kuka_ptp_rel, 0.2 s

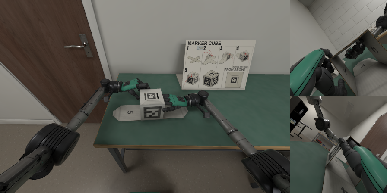R joints 43 27 -29 66 121 -87 -92, 502 -83 818, -11 72 -69, -10 68 73, 18, tips 56 104 74, 28 143 97, 4 130 119, -15 126 113, -36 116 93. L joints 57 11 -28 46 116 -81 -92, 588 -5 866, -4 -78 -62, 3 62 -79, 28, tips 17 -18 106, 16 -77 107, 6 -44 75, -10 -40 67, -21 -39 60. Torso joints 206. Base. Head 0 34. Camera 163 0 1258, 72 0 -69, 0 -100 0

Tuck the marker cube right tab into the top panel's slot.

R: PTP_REL {A1 0.21, A2 -0.17, A3 -0.07, A4 -0.34, A5 -0.09, A6 -0.04, A7 -0.10}
R: GRIP(17.5)
R: SET_index({index_x -1.4, index_y -0.1, index_z 1.1})
L: PTP_REL {A1 -0.70, A2 0.33, A3 0.07, A4 1.34, A5 -0.03, A6 0.31, A7 0.47}
L: GRIP(27.6)
